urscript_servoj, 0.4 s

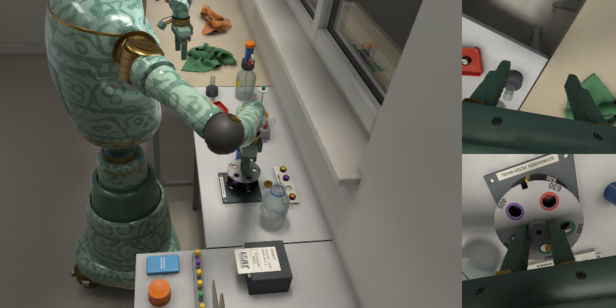R joints 80 72 -107 121 -134 79 -129, 344 -333 96, 1 0 -100, 31 95 0, 25. L joints 106 69 -117 137 -126 91 -139, 320 279 197, 0 1 -100, 0 100 1, 70. Torso joints 385. Camera -139 -1187 1004, 34 67 -66, 92 -38 8
servoj([1.4048, 1.2532, -1.8649, 2.1191, -2.3381, 1.3774, -2.2572]) # right
rq_move(197) # right
servoj([1.8536, 1.2039, -2.0393, 2.3828, -2.2070, 1.5875, -2.4288]) # left
rq_move(92) # left
set_torso([0.385])

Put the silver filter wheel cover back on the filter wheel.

servoj([1.3778, 1.2397, -1.8706, 2.0995, -2.3495, 1.3472, -2.2405]) # right
rq_move(255) # right
